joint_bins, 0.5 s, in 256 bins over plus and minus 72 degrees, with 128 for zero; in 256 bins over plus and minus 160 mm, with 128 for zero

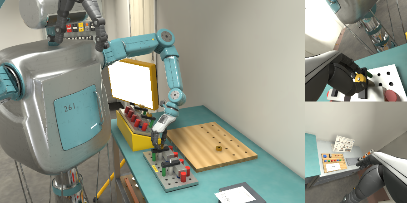R joints 126 40 -61 77 81 -115 34, 452 -281 661, 0 0 -100, 100 0 0, 96, tips 15 -12 123, 21 106 124, 4 106 125. L joints -65 111 20 114 135 -32 -101, 268 303 93, 0 0 -100, 13 99 0, 19, tips 17 -27 124, 24 -61 126, 5 -62 125. Torso joints 441. Base. Camera 896 -704 767, -51 78 -37, 84 54 -2

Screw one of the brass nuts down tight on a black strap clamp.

128 128 128 128 128 128 128 255 128 128 128 128 128 128 128 128 128 127 151 122 120 147 117 92 12 127 128 128 128 128 128 128 128 128 129 128 128 128
